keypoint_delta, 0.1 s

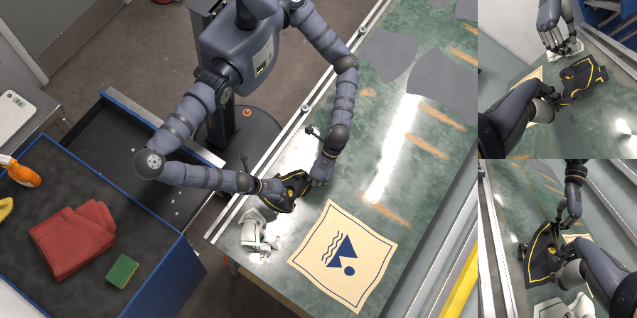R 99 1486 482, 6 100 1, 99 -6 12, 23, tips 14 28 124, 22 66 126, 4 66 126, -12 66 121, -28 68 109. L 261 1509 544, -1 100 -2, 49 2 87, 0, tips 14 -54 118, 23 -60 125, 3 -58 125, -12 -53 121, -27 -55 109. Base. Camera 1581, -1 92 38, 100 2 0

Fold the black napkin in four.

R503492495503501501512498500t500499500i499502500m500502500r500502500l500502500 L508479508496500492498499491t507477484i497524490m501512494r500500500l500500500 B500500500
